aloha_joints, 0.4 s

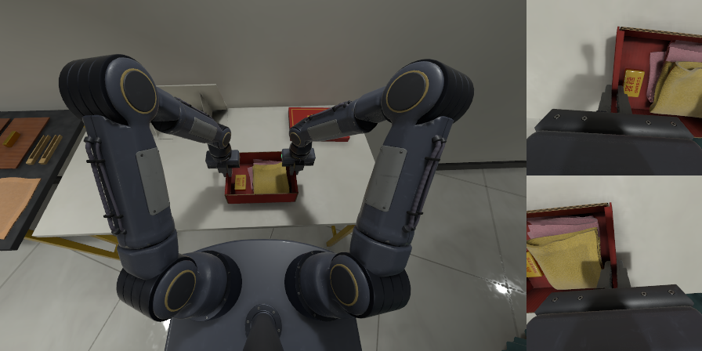R joints -7 46 4 104 -38 39 40, 453 -121 96, 0 0 -100, 4 -100 0, 9. L joints -17 45 -12 107 -22 33 29, 444 139 96, 0 0 -100, 4 -100 0, 9. Torso joints 562. Base. Head 0 60. Camera 41 0 779, 50 0 -87, 0 -100 0
[-0.302, 0.786, -0.205, 1.871, -0.378, 0.582, 0.512, 0.08, -0.131, 0.810, 0.068, 1.824, -0.657, 0.684, 0.696, 0.08, 0.562, 0.000, 0.000, 0.000, 0.000, 1.045]

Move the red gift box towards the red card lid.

[-0.304, 0.785, -0.206, 1.871, -0.378, 0.582, 0.514, 0.07, -0.131, 0.809, 0.069, 1.824, -0.656, 0.686, 0.694, 0.07, 0.562, 0.001, -0.008, -0.001, 0.000, 1.044]
